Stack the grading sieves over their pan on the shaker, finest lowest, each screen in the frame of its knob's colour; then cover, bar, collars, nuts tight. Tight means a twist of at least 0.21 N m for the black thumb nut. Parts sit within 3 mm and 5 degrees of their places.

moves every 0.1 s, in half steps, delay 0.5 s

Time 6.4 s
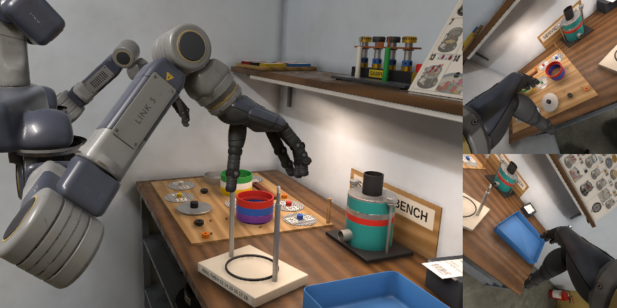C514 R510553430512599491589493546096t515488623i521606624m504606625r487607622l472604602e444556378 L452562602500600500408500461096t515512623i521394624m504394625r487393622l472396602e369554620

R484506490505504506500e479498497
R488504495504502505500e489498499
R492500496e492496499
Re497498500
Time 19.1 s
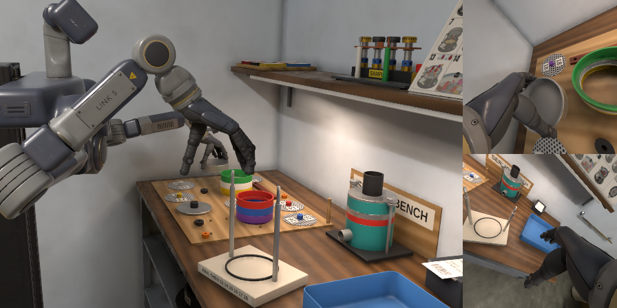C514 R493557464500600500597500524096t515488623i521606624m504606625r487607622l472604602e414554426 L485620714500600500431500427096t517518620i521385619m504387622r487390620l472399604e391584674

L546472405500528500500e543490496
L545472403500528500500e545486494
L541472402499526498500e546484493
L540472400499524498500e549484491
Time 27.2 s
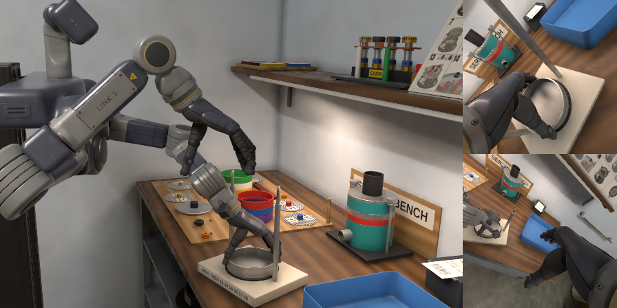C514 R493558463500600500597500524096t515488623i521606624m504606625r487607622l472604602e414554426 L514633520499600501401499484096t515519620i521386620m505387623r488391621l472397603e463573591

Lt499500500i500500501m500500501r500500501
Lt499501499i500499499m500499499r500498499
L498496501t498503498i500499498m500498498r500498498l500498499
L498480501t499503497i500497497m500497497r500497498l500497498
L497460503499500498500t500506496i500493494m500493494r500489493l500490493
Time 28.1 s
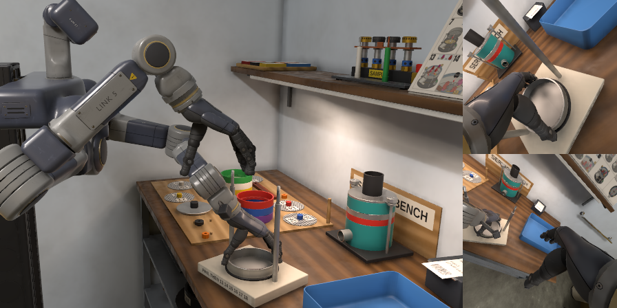C514 R493558463500600500597500524096t515488623i521606624m504606625r487607622l472604602e414554426 L514632520499600501401499484096t515523618i522383617m504384620r487388619l472395602e463572591

hold
hold
L497498503
hold
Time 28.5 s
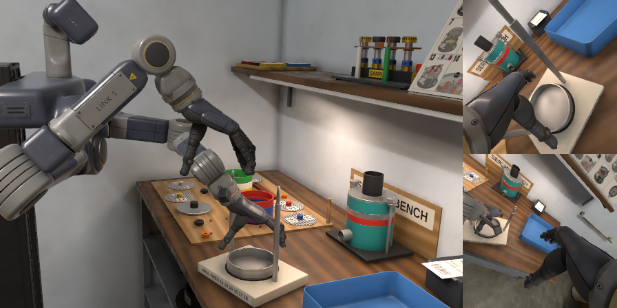C514 R493558463500600500597500524096t515488623i521606624m504606625r487607622l472604602e414554426 L514623520500600500401500484096t514530612i522377612m504377614r487376611l472383593e464568592

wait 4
L498498501
hold
hold
L498474501t500497502i500503503m500504503r500506504l501504504
L499444506499502498500t500491506i500511508m500512508r500513509l501512510
L500418513500504500500t500489507i500512508m500512508r500513508l500512509
L501402520500506500500t500491505i500513508m500512507r500513506l500511508e505452519
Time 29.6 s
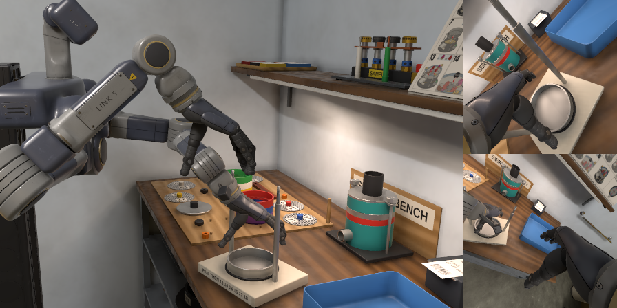C514 R493558463500600500597500524096t515488623i521606624m504606625r487607622l472604602e414554426 L514623520500600500401500484096t515530612i521377613m504376614r487376611l471381591e464568592

L499394521500508500500t500495503i500512506m500512505r500513503l500511506e502444522
L501394520500506500500t500496502i500513504m500511503r500511502e500446513
L500394518500506500500t500495503i500512502m500511501r500512501l500505503e498450507
L501396523500506500500t500489504i500512500m500512500r500512500l500501501e496450508
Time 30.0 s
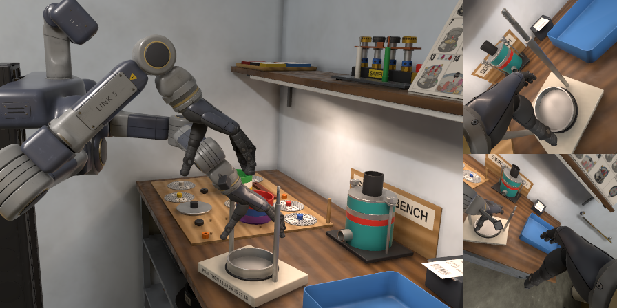C514 R493558463500600500597500524096t515488623i521606624m504606625r487607622l472604602e414554426 L514615521500600500401500485096t515524616i521384618m504384620r487385617l472389598e465565593

L503402532500510500500t500488503i500510500m500511500r500511500e493454524
L506410545500514500500t500489502i500510500m500512500r500511500l501506503
L506440570500522500500t500488500i500511500m500512500r500512500l501510503
L508472592500528500500t500489500i500510500m500512500r500512500l500510503
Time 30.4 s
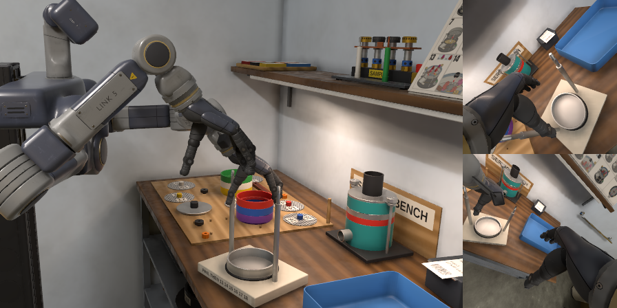C514 R493557463500600500597500524096t515488623i521606624m504606625r487607622l472604602e414554426 L515592525500600500400500490096t515516621i521401626m504399626r487401622l472402605e465554597

L510502603500528500500t500490500i500510500m500511500r500505500l500511501e488520605
L509520602500528500500t500490500i500505500m500505500r500504500l500512500e481530603
L504530600500528500500t500490500i500504500m500503500e475542598
L503538598500526500500t500490500e470550589
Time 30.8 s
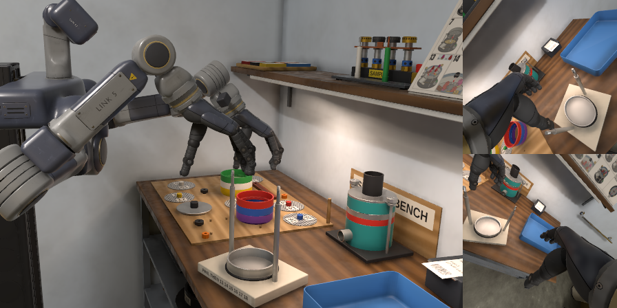C514 R493558463500600500597500524096t515488623i521606624m504606625r487607622l472604602e414554426 L516571533500600500400500499073t515502625i521414626m504414626r487416622l472406607e464544603

L502540600500524500500t500498499i500504499m500502499e462548586
L500538601500522500500t501488498i500508498m500504499e458548578
L499538599500522500500t500497500i500501500m500501500e455546568
L496540599500520500500t500489499i500503500m500502500e453548559
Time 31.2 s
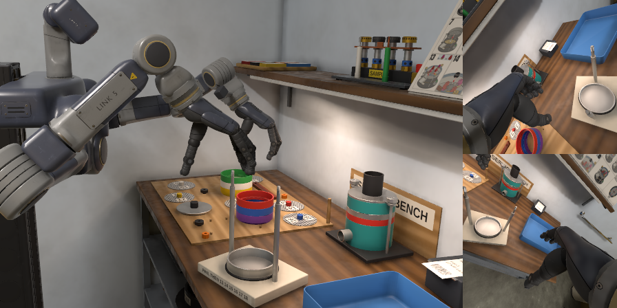C514 R493558463500600500597500524096t515488623i521606624m504606625r487607622l472604602e414554426 L519573555500600500402500521048t515489625i521425626m504425626r487425622l473422609e461548625

L495540600500518500500t499503501i501495501m500498501e451544553
L493538599500518500500m500498500e452542545
L492538600500516500500i500496500e452538539
L489540600500514500500t500502500e453536534
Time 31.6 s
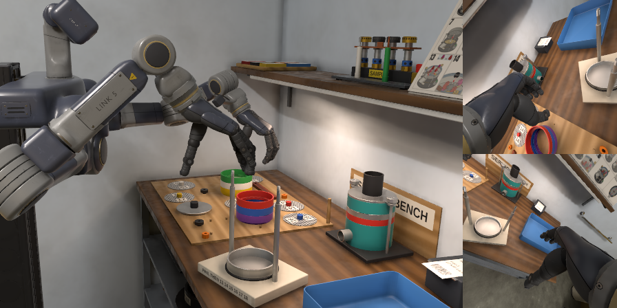C514 R493558463500600500597500524096t515488623i521606624m504606625r487607622l472604602e414554426 L519583580500600500409500541032t516477624i520431625m504429625r487426622l473424609e450561648

L488540598501514502500e453534528
L486538600501512502500e457530523
L485538598500510500500e457530520
L482540598500510500500e460526517
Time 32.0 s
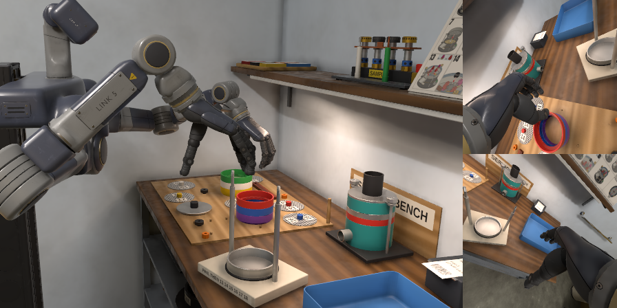C514 R493558463500600500597500524096t515488623i521606624m504606625r487607622l472604602e414554426 L518591599500600500414501551037t515479625i521427625m504427625r487426622l473424609e441568657

L482540598500508500500e463520515
L481538596502506499500
L478546593502506499500
L479556585
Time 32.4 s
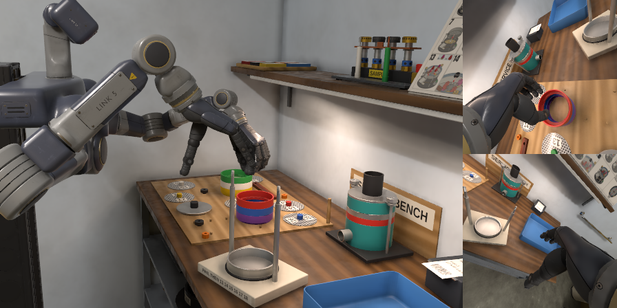C514 R493558463500600500597500524096t515488623i521606624m504606625r487607622l472604602e414554426 L516600621500600500420500559038t515480624i521427625m504427625r487426622l473424609e430576664

L484572562501502502500
L489584540e485530494
L492574519e489526493
L497552505e495522491
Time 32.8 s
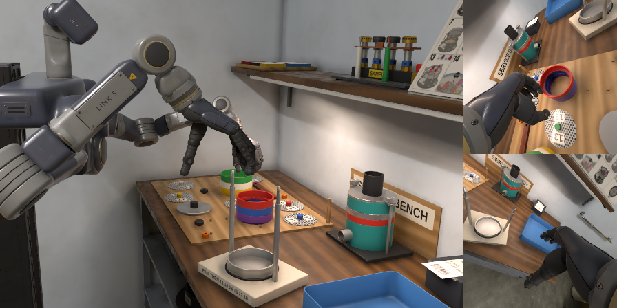C514 R493558463500600500597500524096t515488623i521606624m504606625r487607622l472604602e414554426 L511610645501600500424501564038t515480624i521427625m504427625r487426622l473424609e420583667

L497528500e498512494
L499508498
hold
hold
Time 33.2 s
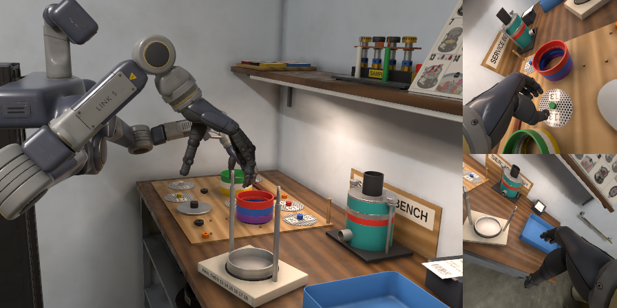C514 R493558463500600500597500524096t515488623i521606624m504606625r487607622l472604602e414554426 L509627655500600500424500565038t515480624i521427625m504427625r487426622l473424609e416589666

hold
hold
hold
hold
hold
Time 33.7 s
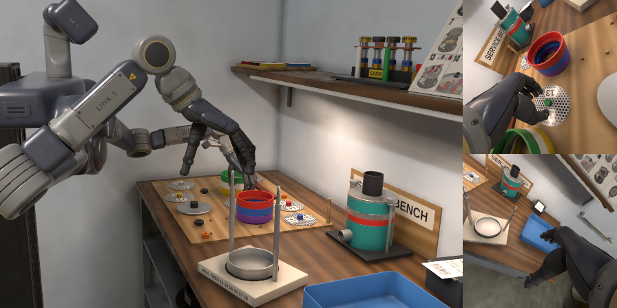C514 R493558463500600500597500524096t515488623i521606624m504606625r487607622l472604602e414554426 L509631655500600500424500565038t515480624i521427625m504427625r487426622l473424609e416591666

L500516497t501497500i500501500r500503500l500503500
L503532495499500498500t501487497i500506499m500503499
L503538497t500496499i500501500m500501500
L500532500t501488497i500506499m500504499
L497518500t500505502i500500501m500501501
L497506500t500498500i500502500m500501500
Lt499507502i500498501m500500501
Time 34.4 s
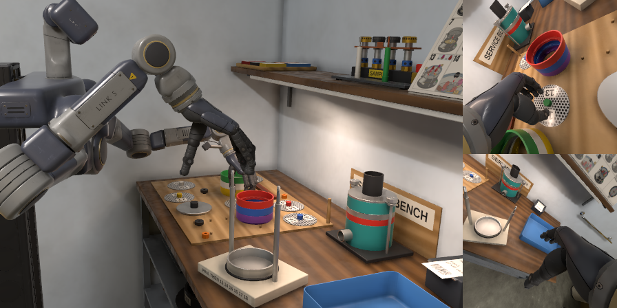C514 R493558463500600500597500524096t515488623i521606624m504606625r487607622l472604602e414554426 L509634654500600500424500565033t515476624i521429625m504427625r487428622l473426609e416593665

hold
hold
Lt500502500
hold
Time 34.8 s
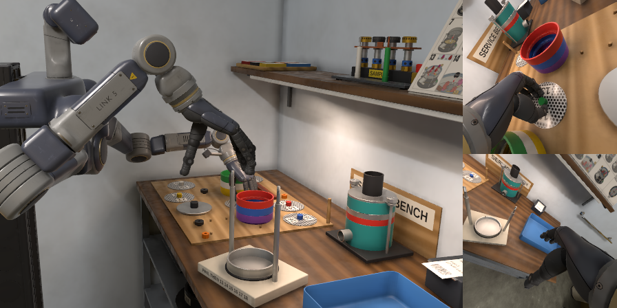C514 R493558463500600500597500524096t515488623i521606624m504606625r487607622l472604602e414554426 L510639654500600500424500565026t516472624i521431625m504430625r487429622l473427609e416595663

hold
L500498500t500495500i500505500m500505500r500505500l500504500
Lt500489500i500506500m500511500r500511500l500511500
Lt500493500i500506500m500506500r500506500
L498500501t500495500i500506500m500506500r500506500l500505500
Lt500498499i500503499m500502499l500502500
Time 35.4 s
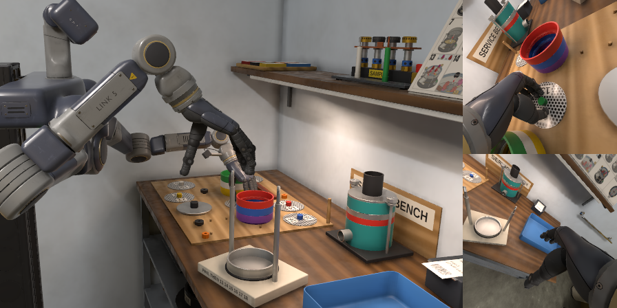C514 R493558463500600500597500524096t515488623i521606624m504606625r487607622l472604602e414554426 L510639654500600500424500565032t515477624i521430626m504430626r487429622l473427609e416595663

Lt501489496i500506497m500504498r500506500l500505500
Lt502479492i500510496m500505497
Lt503477491i500512496m500506498
L497496500i499513496m500506498
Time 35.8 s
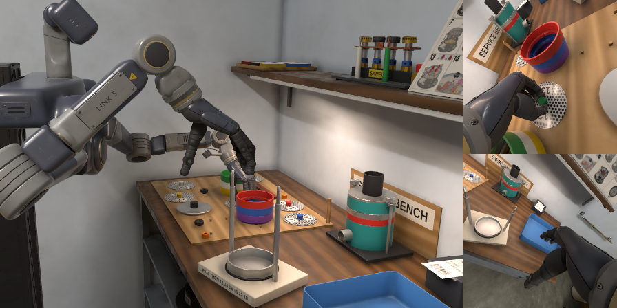C514 R493558463500600500597500524096t515488623i521606624m504606625r487607622l472604602e414554426 L510639654500600500424500565017t515469625i521436626m504438626r487437622l472437609e416595663

L497494500i499514496
L498492501i499515495
L500490500m501507497
L499476498t502481493i499514495
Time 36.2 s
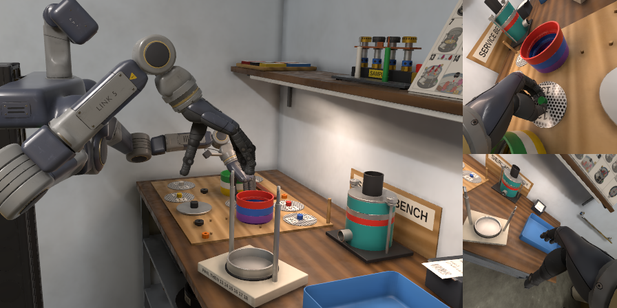C514 R493558463500600500597500524096t515488623i521606624m504606625r487607622l472604602e414554426 L510639654500600500424500565012t515466623i521437625m504440625r487443622l472441609e416595663

L497456500t502483494m500506498
L497428505i498513495e506464516
L496408511500498500500t502484495i498512496e509452521
L495406525500494500500t502485495m501505498e508452519
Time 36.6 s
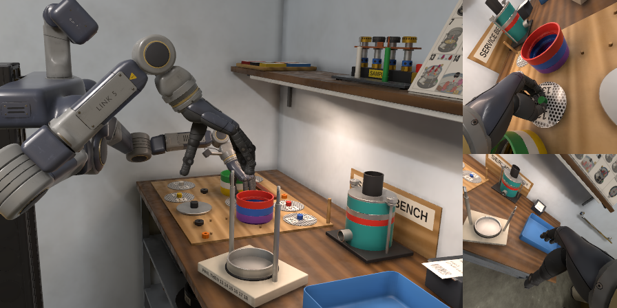C514 R493558463500600500597500524096t515488623i521606624m504606625r487607622l472604602e414554426 L510638655500600500424500565011t515465623i522437625m504440625r487443622l472442609e416595663

L494416543500490500500i499511497e506454516
L493444568500484500500t502486495i499510497m501504498e499462514
L492474587500480500500t502487496e496474511
L489496597500478500500e495484507
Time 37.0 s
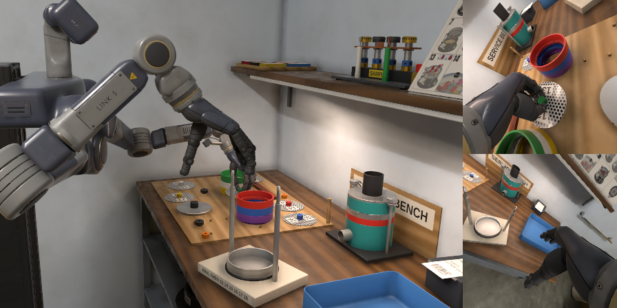C514 R493558463500600500597500524096t515488623i521606624m504606625r487607622l472604602e414554426 L510626655500600500424500565011t515465623i521438625m504441625r487443622l472442609e417590666

L489508594500480500500e498486504
L490510576500484500500
L492506550500488500500
L496502524
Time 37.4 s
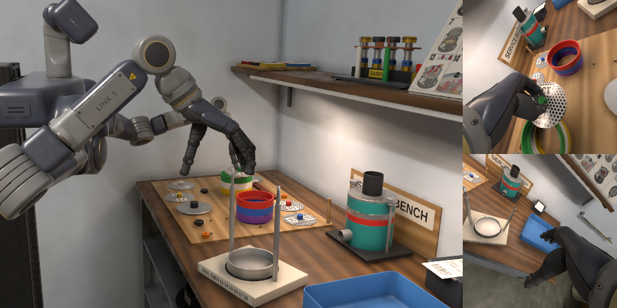C514 R493558463500600500597500524096t515488623i521606624m504606625r487607622l472604602e414554426 L509611667500600500418500557012t515465623i521437625m504440625r487443622l472442609e417581669

L498500507502498499500
hold
L497498500
hold
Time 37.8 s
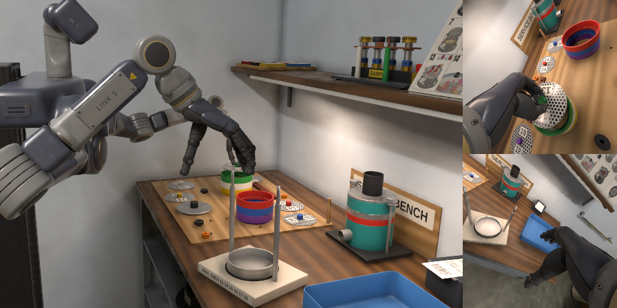C514 R493558464500600500597500524096t515488623i521606624m504606625r487607622l472604602e414554426 L507613686500600499410500544012t515466624i521437625m504441625r487443622l472442609e416577671

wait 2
L497506500504500499500t501487496i500510497
L497514500507500496500
L494518499509500495500
L494518499508500494500
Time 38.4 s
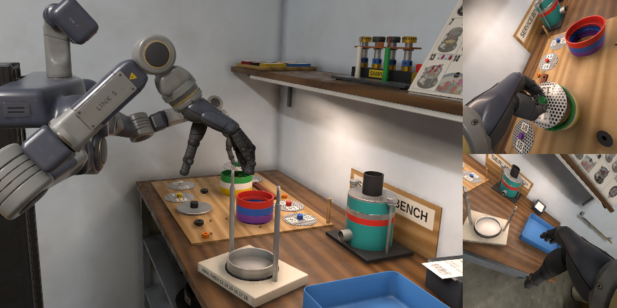C514 R493558463500600500597500524096t515488623i521606624m504606625r487607622l472604602e414554426 L507613687501600500410501544012t515466624i521437625m504441625r487443622l472442609e416577671

L496518498506500495500
L499516498
L497512497500500500500t501488496
L496510495498500501500
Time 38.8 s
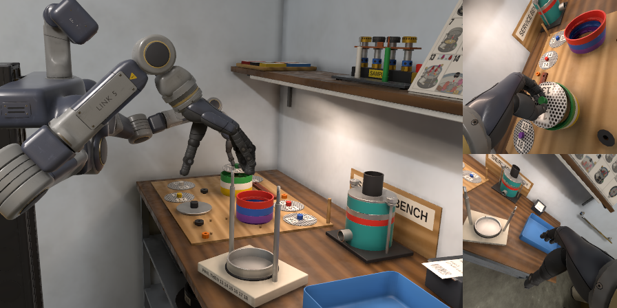C514 R493558463500600500597500524096t515488623i521606624m504606625r487607622l472604602e414554426 L506616688502600504410500544012t515466624i521437625m504440625r487443622l472442609e414580671

L497512497494500502500
L497516500491500505500
L498518501491500505500
L500516500493500504500
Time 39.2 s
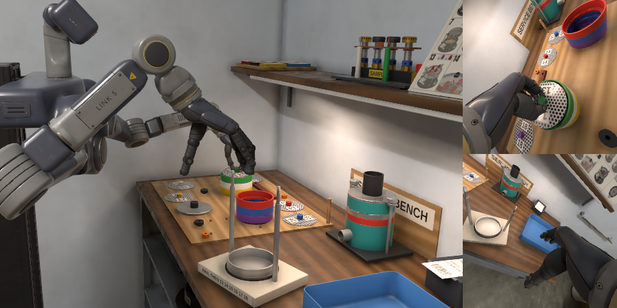C514 R493558463500600500597500524096t515488623i521606624m504606625r487607622l472604602e414554426 L506620688504600507410501544012t515466624i521437625m504440625r487443622l472442609e412583670

L499508498
L497502500
hold
hold
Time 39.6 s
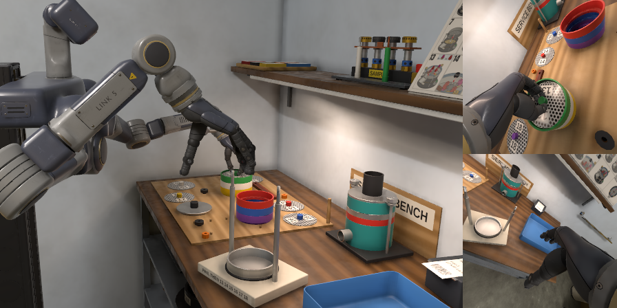C514 R493558463500600500597500524096t515488623i521606624m504606625r487607622l472604602e414554426 L506623687502600502410501544012t515466624i521437625m504440625r487443622l472442609e413584670

hold
hold
Lt500494498i500505498m500502499
Lt500499500i500500501m500500501
Lt500501500i500498500m500498500r500498500l500498500
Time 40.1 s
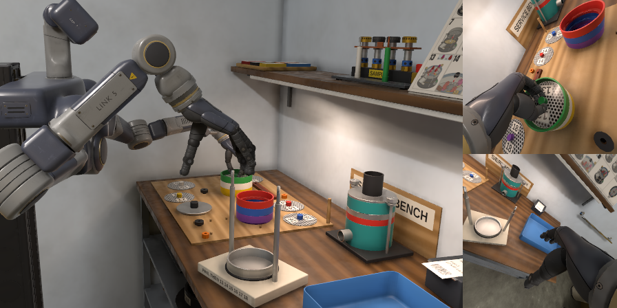C514 R493558463500600500597500524096t515488623i521606624m504606625r487607622l472604602e414554426 L506625687501600500410501543012t515466624i521438625m504441625r487443622l472442609e415584669

L497496500t500502500i500497500m500497500r500497500l500497500
L499484498t500504499i500496499m500496499r500495500l500495500
L500470500t500508500i500493500m500491500r500488500l500491500
L499464498t500516500i500486500m500486500r500483500l500483501
L497466500t500514501m500486500l500485500e504478507
L497480500501500502500m500491500r500490500l500488499
L497492500i499498500
L499498498l500497500
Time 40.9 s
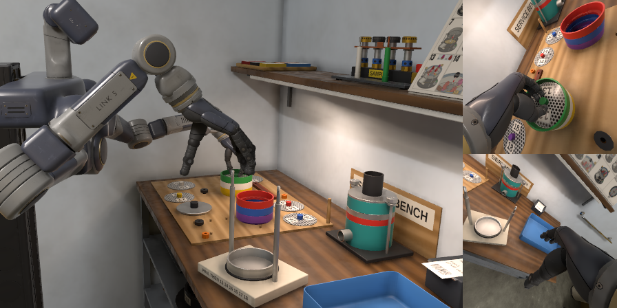C514 R493558464500600500597500524096t515488623i521606624m504606625r487607622l472604602e414554426 L506623687501600500410501544020t515470624i522433625m504436625r487439622l472437609e415583669

hold
hold
hold
Lt500508500i500493500m500492500r500492500l500493500
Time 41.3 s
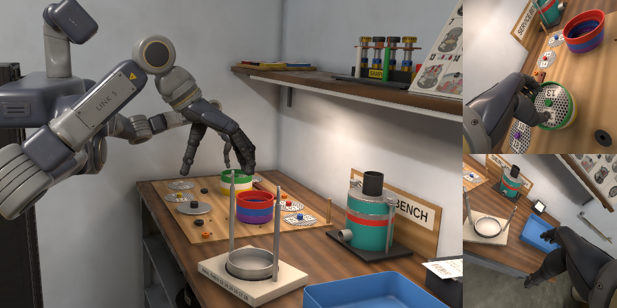C514 R493558463500600500597500524096t515488623i521606624m504606625r487607622l472604602e414554426 L506617687500600500410500544049t515485624i522420625m504421625r487422622l472420609e415580670

Lt500516500i500484500m500484500r500484500l501489498
Lt500523499i500481500m500477500r500481500l501485495
Lt500525495i500476495m500476497r500475496l500482491
Lt501522492i500477490m500479493r501478493l499476484
Lt502521489i500480488m500483490r500480490
Lt499514492i500487492m500488493
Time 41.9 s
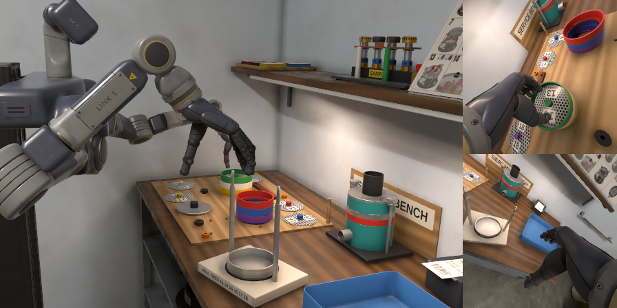C514 R493558463500600500597500524096t515488623i521606624m504606625r487607622l472604602e414554426 L506617687500600500410500544059t515490625i521416626m504416625r487416622l472412609e415579670

L499500498t498507495m500492495r500492495l499495495
L500510497t499502498
L501524494i500500499
L499532496
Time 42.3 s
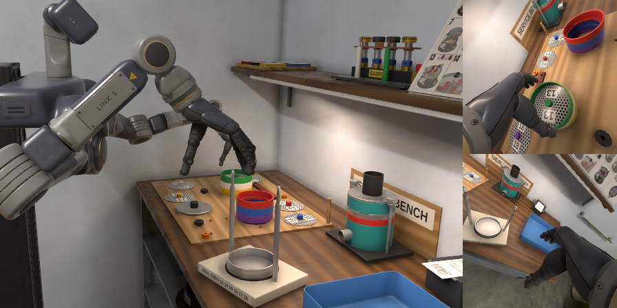C514 R493558463500600500597500524096t515488623i521606624m504606625r487607622l472604602e414554426 L506617687500600500410500544096t515520619i521386619m504387621r488386617l472388596e415580670

L497532497
L499528498
L497524500
L497512500
